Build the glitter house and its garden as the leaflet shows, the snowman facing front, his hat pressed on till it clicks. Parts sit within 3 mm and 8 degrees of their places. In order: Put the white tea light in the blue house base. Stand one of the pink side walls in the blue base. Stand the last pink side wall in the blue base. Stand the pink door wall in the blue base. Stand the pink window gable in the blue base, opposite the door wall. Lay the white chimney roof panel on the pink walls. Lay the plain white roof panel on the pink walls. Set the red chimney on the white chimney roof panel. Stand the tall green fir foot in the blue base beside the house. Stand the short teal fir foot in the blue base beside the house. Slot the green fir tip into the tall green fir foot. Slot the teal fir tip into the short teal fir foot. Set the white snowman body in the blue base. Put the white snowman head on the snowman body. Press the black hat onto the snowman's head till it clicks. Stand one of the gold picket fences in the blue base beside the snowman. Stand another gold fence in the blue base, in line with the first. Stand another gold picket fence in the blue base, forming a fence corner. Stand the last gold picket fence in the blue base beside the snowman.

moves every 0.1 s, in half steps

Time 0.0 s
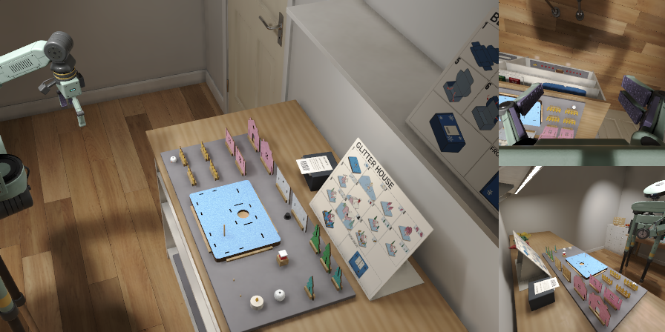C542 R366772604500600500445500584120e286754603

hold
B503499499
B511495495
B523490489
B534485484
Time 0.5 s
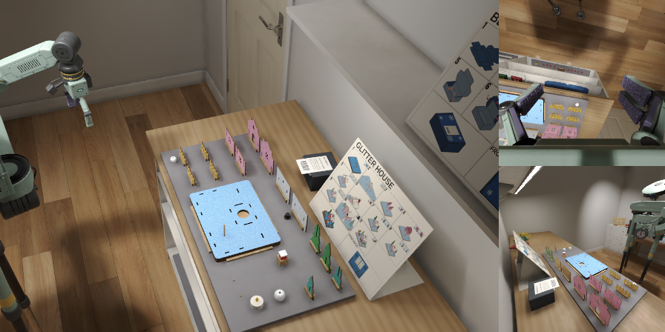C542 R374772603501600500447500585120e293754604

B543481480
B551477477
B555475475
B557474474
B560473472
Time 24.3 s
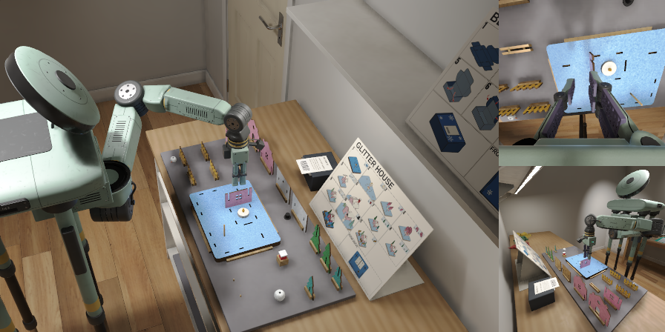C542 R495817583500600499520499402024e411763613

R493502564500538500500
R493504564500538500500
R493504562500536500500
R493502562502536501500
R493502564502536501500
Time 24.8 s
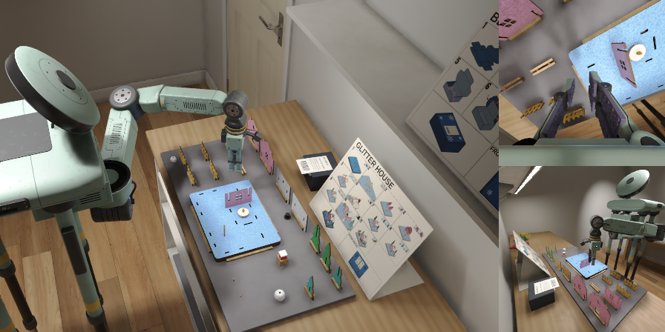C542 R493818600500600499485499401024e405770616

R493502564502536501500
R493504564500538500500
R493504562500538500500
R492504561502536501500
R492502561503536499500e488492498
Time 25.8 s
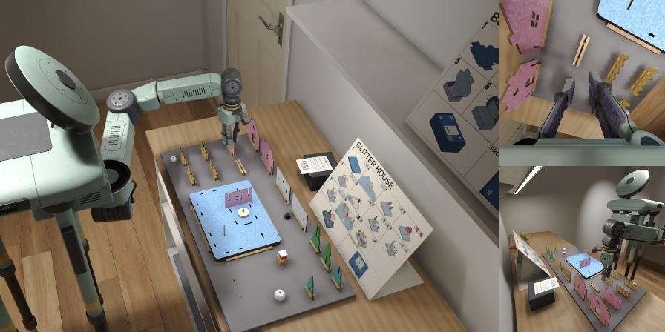C542 R489820635500600500425500434024e402774617

R493502562502536501500
R493502562500538500500
R494502560500538500500
R493504557500534500500
R496514539503524499500
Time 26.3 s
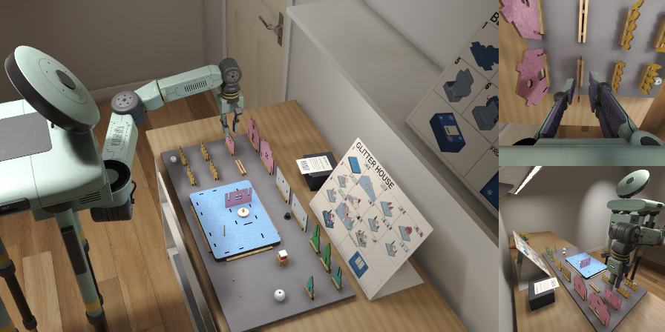C542 R487820650500600499408499461024e405776617

R498522521503512499500
R499516508
hold
R500500500
hold
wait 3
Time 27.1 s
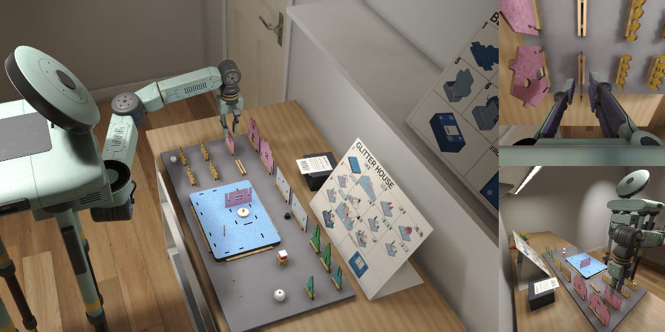C542 R487823652500600500407500464024e405778618

R500510500
R500522500
R500532500
R500532500
R500526500
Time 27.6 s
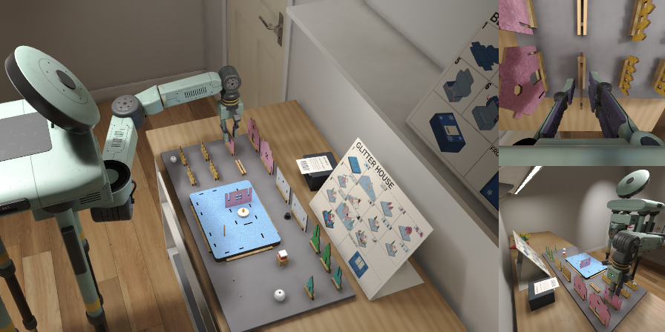C542 R487829652500600500407500464024e404781618

R500520500500502500476
R500512500
R500504500500500500500
hold
R500500500
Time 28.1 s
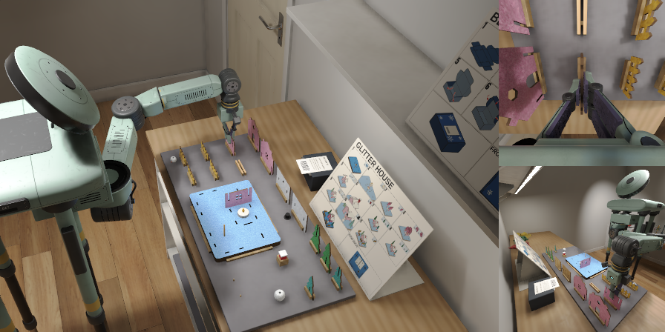C542 R487832652500600500406500465004e404782618

hold
hold
R500488500
R500476500
R500462500
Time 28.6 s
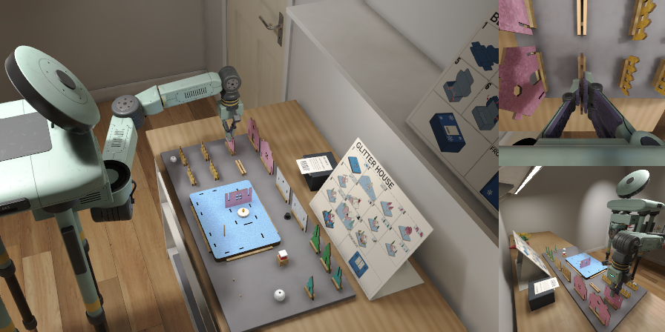C542 R487829652500600500406500465003e404781618

R500458500
R500460500
R500470500
R500484500
hold
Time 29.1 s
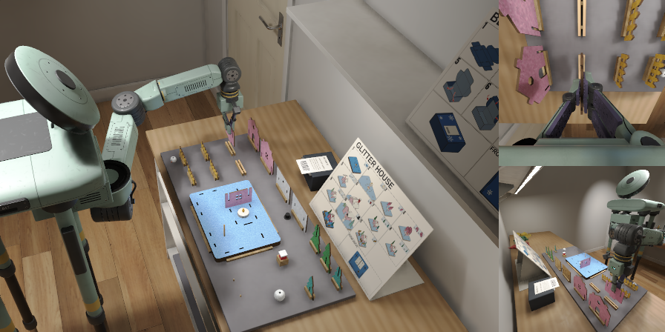C542 R487821652500600500406500465003e405776617

hold
R500500500
R500496500
R501480498500498500500
R502462490500496500500
R506454468500486500500
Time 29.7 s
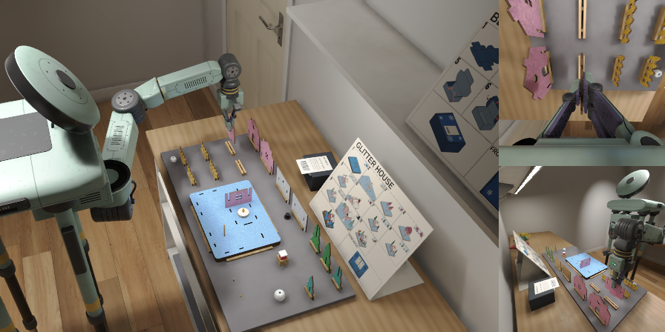C542 R487815650500600500407500462003e406774617

R511458444500474500500
R513472428500466500500
R513486421499464502500
R514494418497464501500
R514496420498462499500
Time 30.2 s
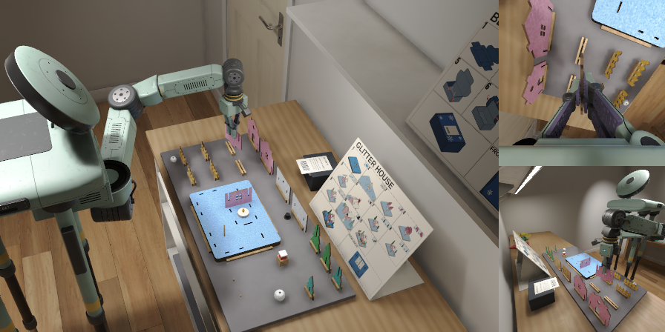C542 R491810630500600500424500435003e404769615

R514496420498462499500
R514496420498464499500
R514496420497464501500
R514494418497462501500
R514494418500462500500
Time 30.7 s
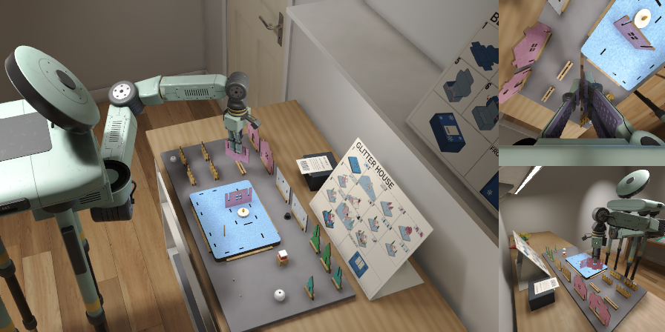C542 R495808609500600500451500413003e406764614

R514496418500462500500
R514496420498462499500
R514494420498462499500
R514494418498462499500e527484491
R514494420498464499500e536502497
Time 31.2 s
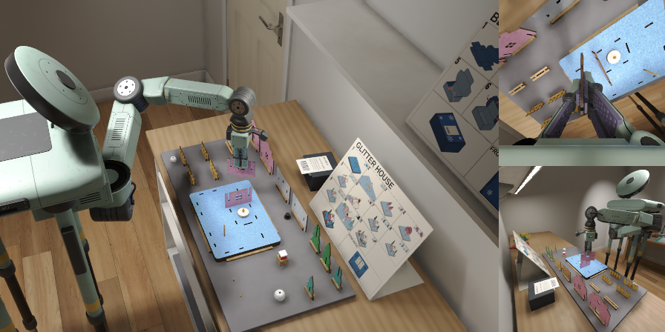C542 R498807586500600500484500401003e411757611

R516496418500462500500e538500495
R515496422499462502500e543500495
R514496420498462499500e545504494
R514500420498464499500e544500491
R513518421500464500500e552514494
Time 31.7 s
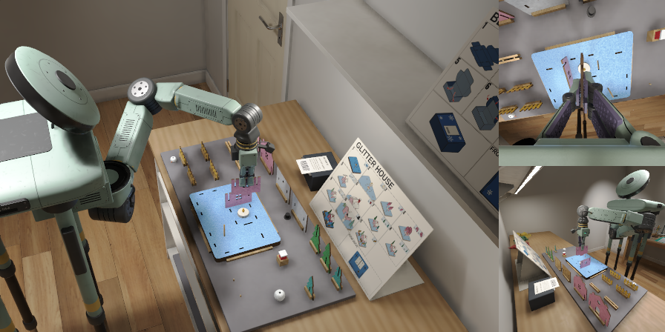C542 R502807565500600500518500402003e423757609

R513540426500466500500e553520495
R511568444498474499500e539526500
R507582466498484499500
R502572484498492499500
R500552494
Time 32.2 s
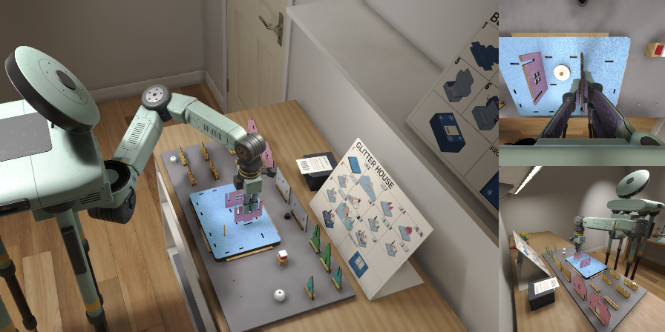C542 R504824554500600499535499406003e433764609

R500524500
hold
hold
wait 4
R499502502
R499504502
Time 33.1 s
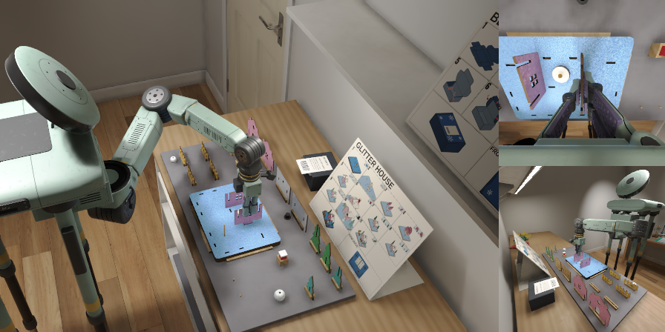C542 R504826554500600499535499406003e432765610

R499506502
R500504500
R501502498
R501502496
R502502494
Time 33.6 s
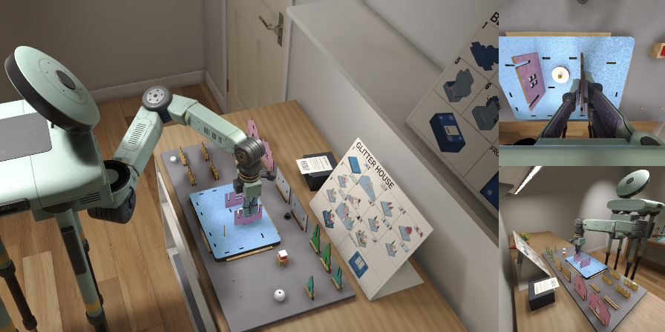C542 R504827554500600499535499406003e433765610

hold
R501504498
R499506502
R499510502
R499512502
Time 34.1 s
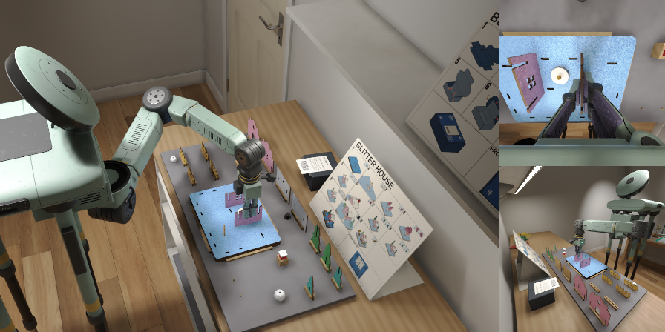C542 R504828554500600499535499406003e433766610

R500508500
hold
hold
R500502500500498500512
hold
R500502500500500500500
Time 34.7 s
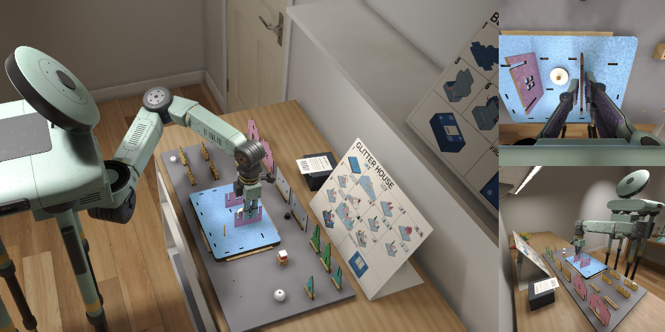C542 R504829554500600499536499407014e433766610

hold
hold
hold
hold
hold
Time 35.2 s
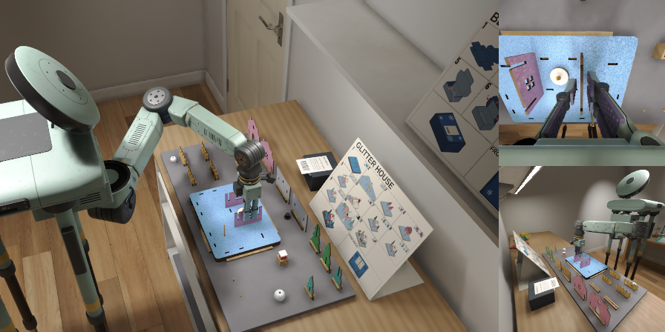C542 R504829554500600499535499406018e433766610

hold
R500482500
R502464501
R500448504500502500500
R499446515500506500506
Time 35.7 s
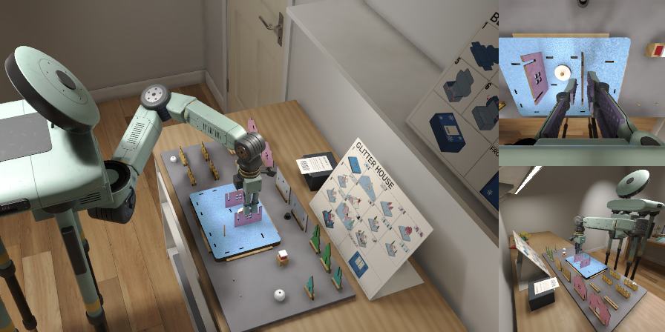C542 R504821555500600499534499406018e432763609

R503456542500518500500
R504474568500530500500
R504488585500536500500
R505492588502538501500
R506494586502536501500
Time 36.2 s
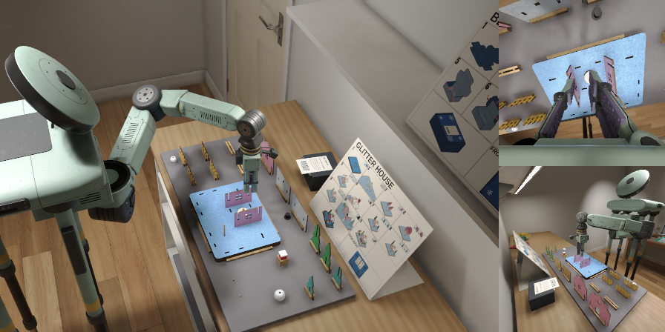C542 R505815574500600499506499400024e425766612

R506494586502536501500
R504494585500538500500
R505494588500538500500
R506494586502536501500
R504496583503536499500e489500502
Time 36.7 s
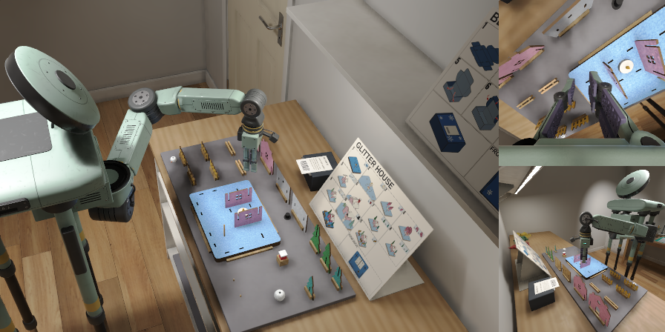C542 R507814595500600499475499403024e420771615

R503494587503538499500e490486498
R504492585503538499500e494490498
R506494584500538500500
R506494586500538500500
R506494584503536499500
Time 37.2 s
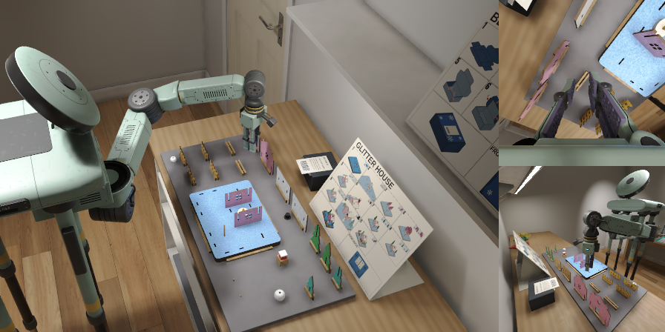C542 R508812621500600499440499420024e420771615

R506494586503536499500
R504494585502536501500
R504494583502538501500
R506494584501538498500
R506494584501536498500
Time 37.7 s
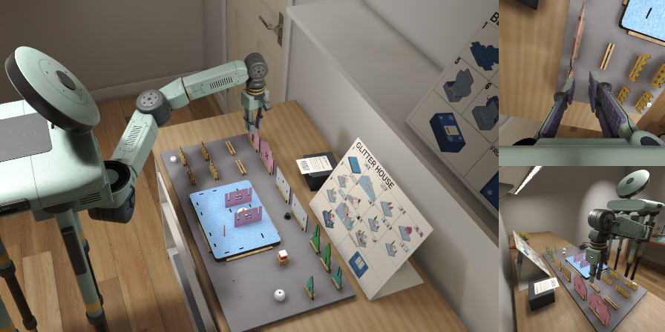C542 R509810644500600498417499445024e427772613

R506494584503536499500
R507496576503534499500
R505506553503524499500
R504516529503512499500
R501514513504506500500
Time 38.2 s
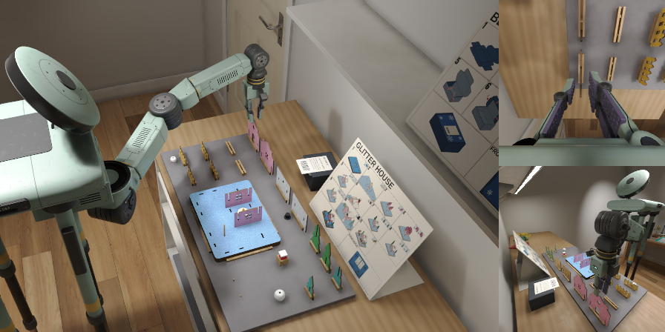C542 R510812659500600499407500464024e437772610

hold
hold
hold
hold
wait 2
R502516501
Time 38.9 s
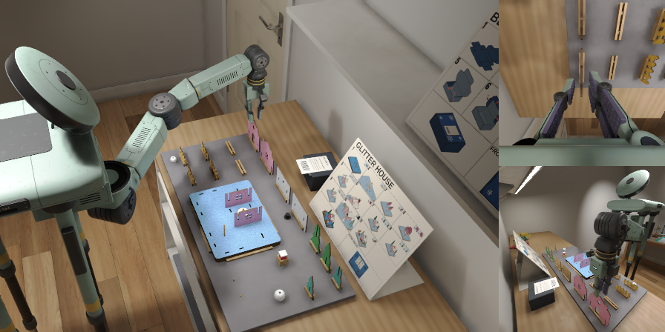C542 R510812659500600500406500465024e436773611

R502532501
R500544500
R500548500
R500548500
R500546500
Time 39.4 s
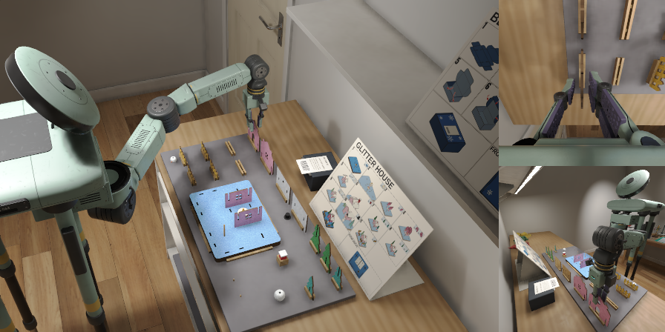C542 R510823659500600500406500465024e434778613

R500538500
R500526500500500500476
R500514500
hold
hold
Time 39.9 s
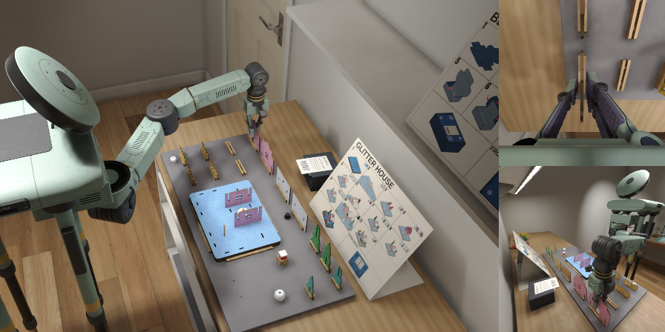C542 R510829659500600500406500465011e433781614

hold
R500500500
hold
hold
hold
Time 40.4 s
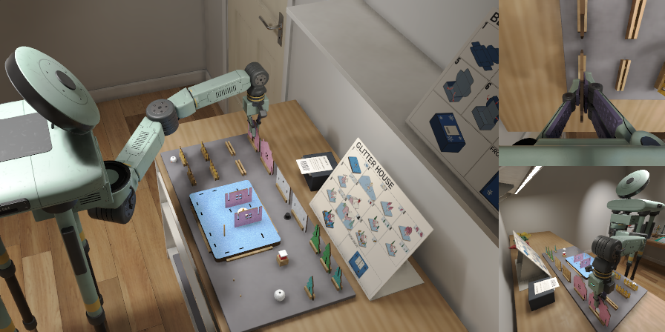C542 R510829659500600500406500465003e433781614

R500484500
R500464500
R500442500
R500432500
R500434500
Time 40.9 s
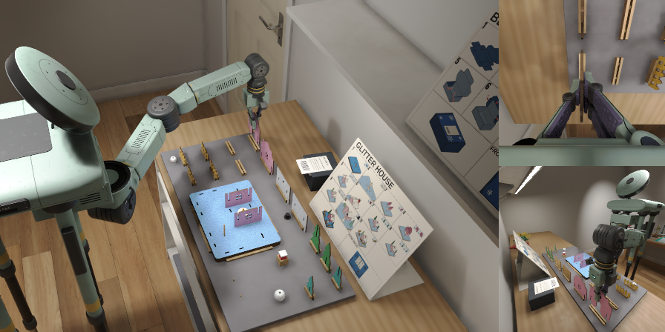C542 R510818659500600500406500465003e435776612

R501450498
R501476498
R500494500
hold
hold
R500480500
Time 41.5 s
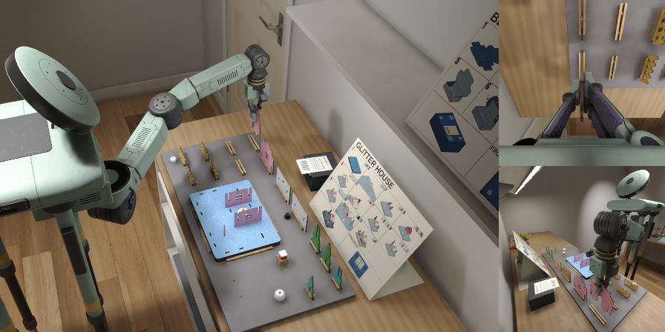C542 R510812659500600500406500465003e437772610

R498460493
R496440473
R492436450
R486450424
R482476407
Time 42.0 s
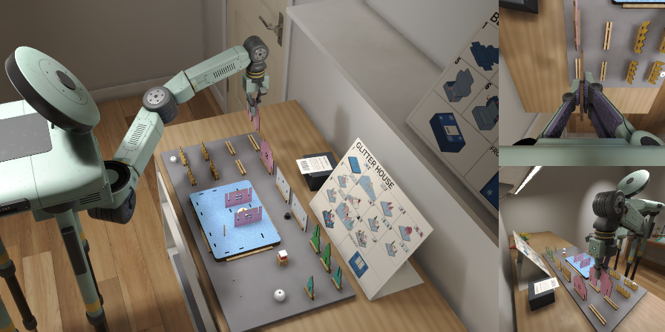C542 R508798649500600501406501465003e431765610

R481488398
R480492396
R480492396
R480492396
R482494397
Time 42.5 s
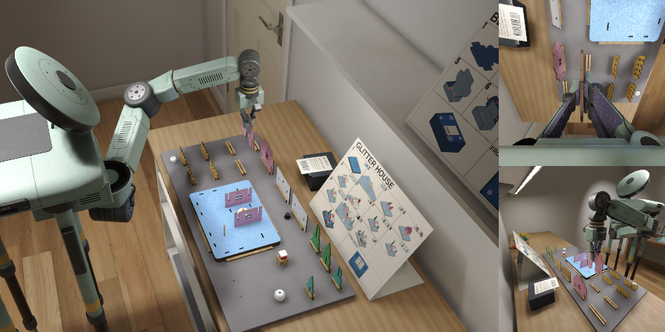C542 R504796624500600502406501465003e418763613

R483494395
R482492397
R482492397
R483492395
R484492397
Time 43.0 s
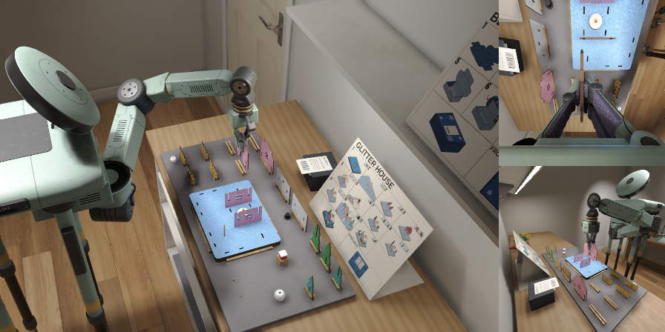C542 R498793593500600501406501465003e414760612

R482492397
R482496397
R482508397
R485524406
R489550429
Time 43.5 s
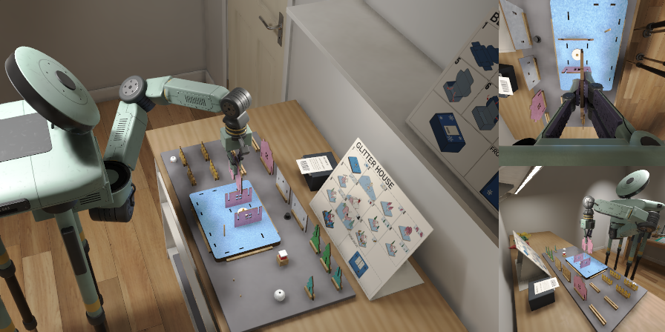C542 R494795567500600501406501465003e417756609

R493572452
R496564477
R499544491
R501522498
R500508500
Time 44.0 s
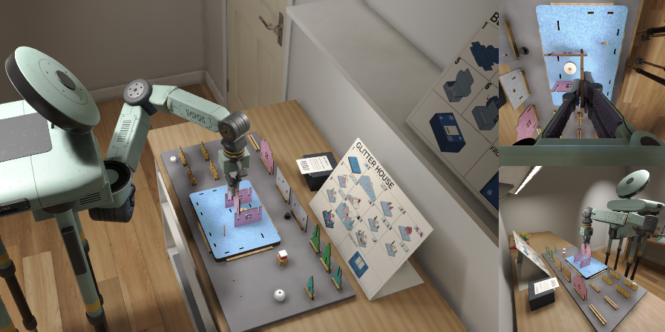C542 R493808560500600500406500465003e419760611

hold
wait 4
R499498502
hold
R499506502
R500516500
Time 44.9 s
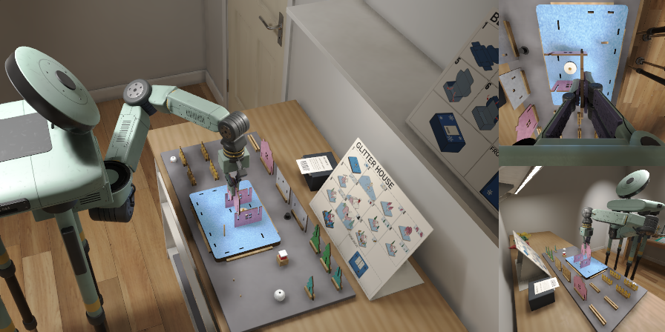C542 R492809560500600500406500465003e419760611

R500532500
R500546500
R500550500
R500546500
R500528500
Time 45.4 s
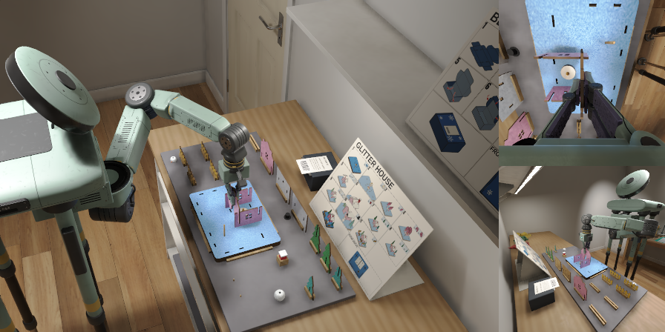C542 R492820560500600500406500465003e419765613

R500514500
hold
hold
R500500500
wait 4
R500502500
R500504500
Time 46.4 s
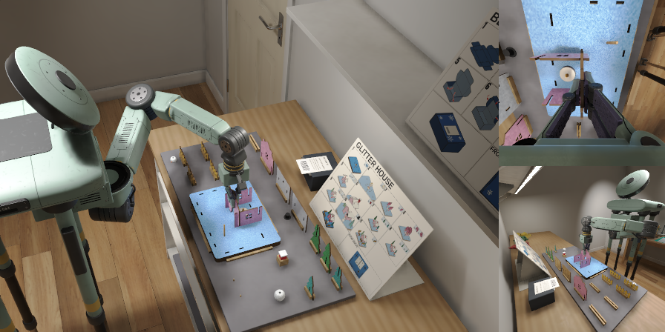C542 R492822560500600500406500465003e420766613

R500504500
R500504500
R498504499
R496504499
R494502498
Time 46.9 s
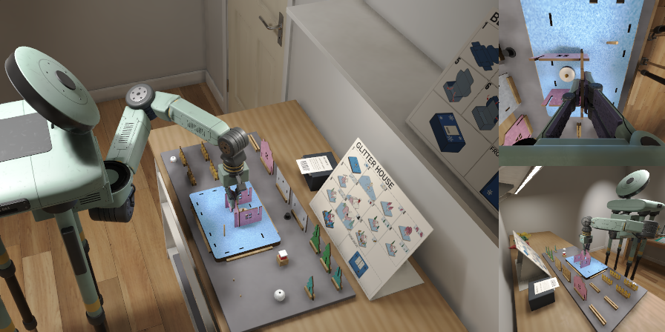C542 R492822560500600501406501465003e419766613

hold
R500504500
R504508501
R504514501
R502514501
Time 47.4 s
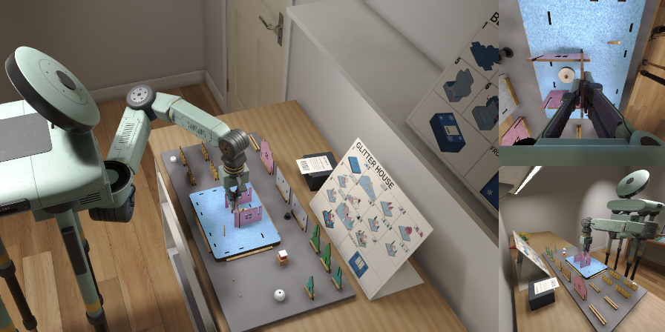C542 R492825560500600500406500465003e420767614

R500506500
hold
hold
R500502500500500500512
hold
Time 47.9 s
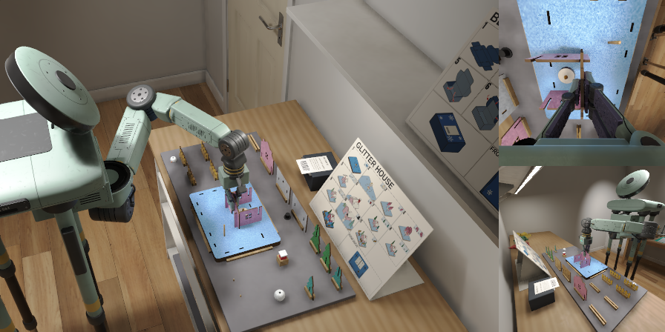C542 R492825560500600501406500465008e420767614

hold
hold
hold
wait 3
R500482500
R500464500
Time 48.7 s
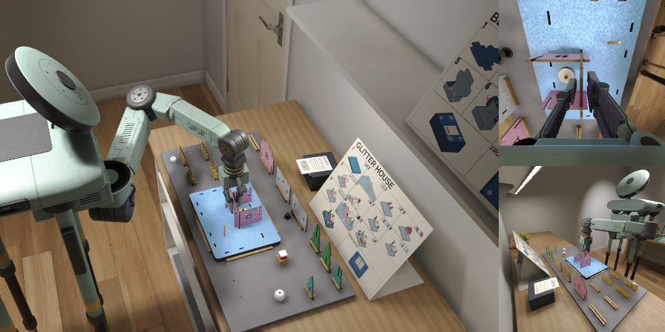C542 R492824560500600501406500465018e420767613

R500452500
R500448500
R500444500
R503448510500500500506
R518466541
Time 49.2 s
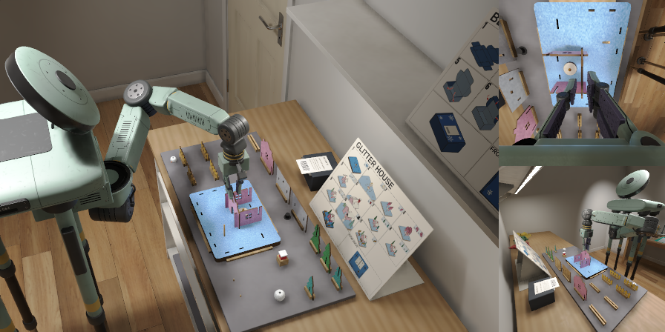C542 R493810561500600501406501465019e419761612

R533488575
R541500593
R545502601
R545502601500500500500
R546502603
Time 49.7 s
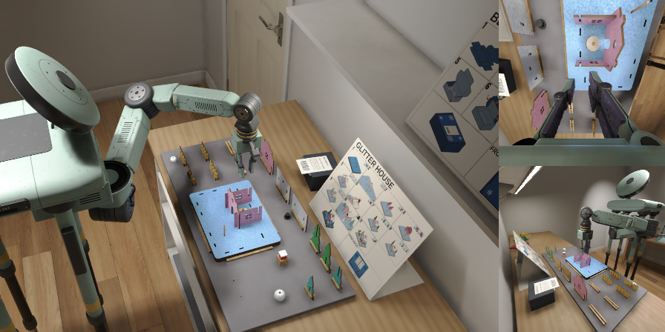C542 R503808585500600500406500465024e419765613

R546502603
R545502601
R547502602
R545504601
R544504598
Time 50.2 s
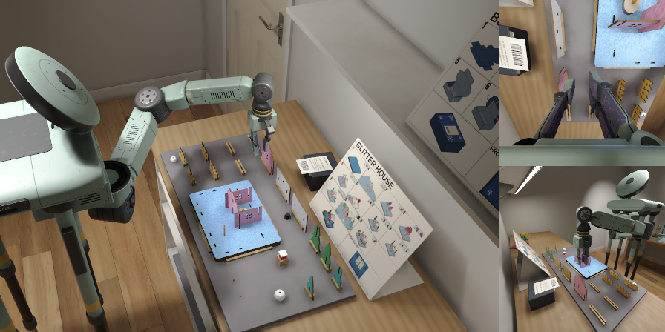C542 R515808612499600499406499465024e428768612

R543504594
R531512565
R518522537
R507516516
hold
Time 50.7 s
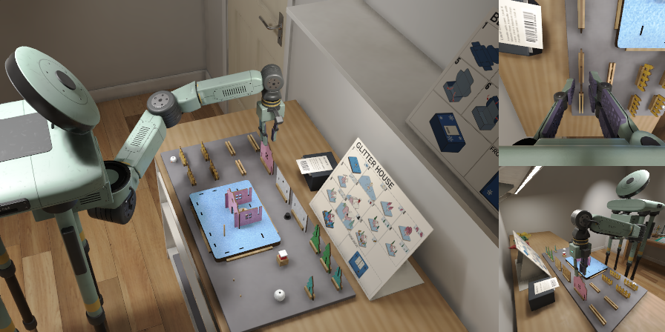C542 R522812627500600500406499465024e436771610

R500500500
hold
hold
hold
hold
R502516501
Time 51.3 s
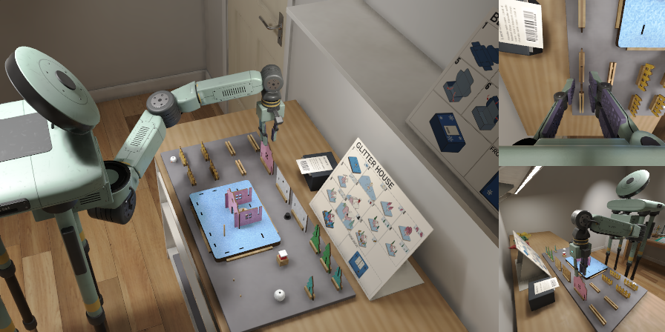C542 R522812627500600500406500465024e435770610

R502532501
R500544500
R500546500
R500548500
R500548500
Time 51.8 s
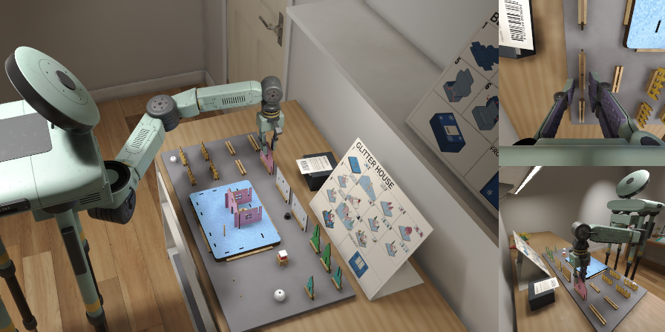C542 R522824627500600500406500465024e434776612

R500536500
R500524500500500500476
R500512500
R500506500
hold
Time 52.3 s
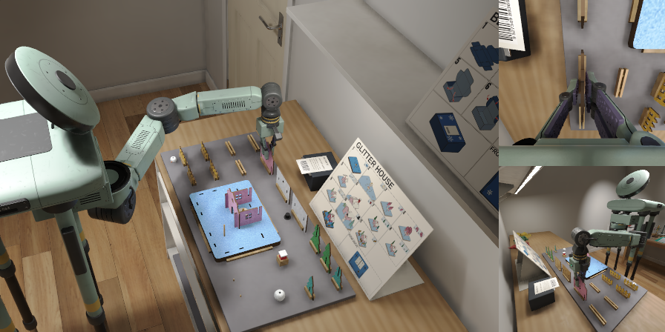C542 R522829627500600500406500465007e434779613

hold
hold
hold
hold
R500484500
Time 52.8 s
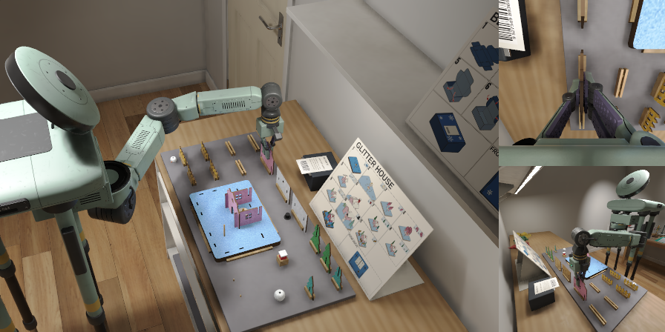C542 R522829627500600500406500465003e434779613

R500464500
R500442500
R500430500
R500434500
R501452498
